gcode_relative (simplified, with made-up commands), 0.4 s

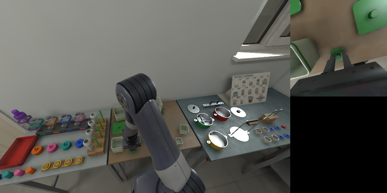R 325 174 21, -1 0 -100, 0 -100 0, 25. Base. Camera 23 141 769, 73 -12 -67, -16 -99 0

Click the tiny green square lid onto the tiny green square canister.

G91 G1 X0.4 Y0.6 Z0.1 A0.0 B0.0 C0.0 S6.6
